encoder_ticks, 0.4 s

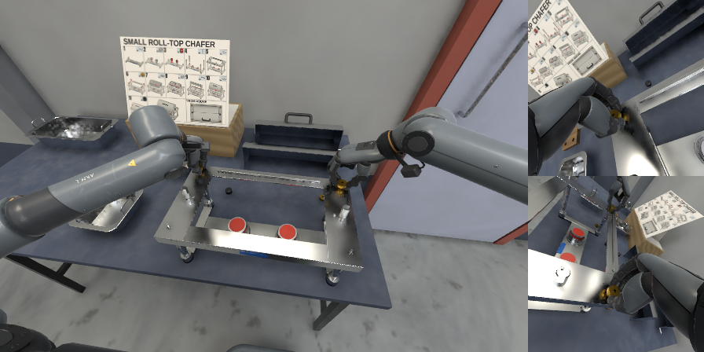R joints 53 79 -50 120 99 -54 -16, 532 -160 192, 1 1 -100, 42 91 1, 17, tips 15 31 122, 25 65 124, 6 63 123, -13 40 64. L joints 27 71 -29 130 45 -80 61, 544 247 187, -2 0 -100, -100 -10 2, 14, tips 18 -33 122, 25 -62 123, 6 -67 124, -13 -40 63. Torso joints 625. Base. Camera 129 8 601, 70 8 -71, 12 -99 0
2655,2949,1479,3418,3173,1437,1867,17,15,31,122,25,65,124,6,63,123,-13,40,64,2351,2851,1719,3522,2559,1134,2742,14,18,-33,122,25,-62,123,6,-67,124,-13,-40,63,625,0,0,2048

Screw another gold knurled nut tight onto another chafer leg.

2559,2923,1495,3556,2672,1344,2602,2,20,49,116,24,54,120,6,56,120,-13,40,59,2321,2909,1803,3434,2925,1337,2119,0,19,-49,118,25,-57,122,6,-59,122,-13,-41,59,626,0,0,2048
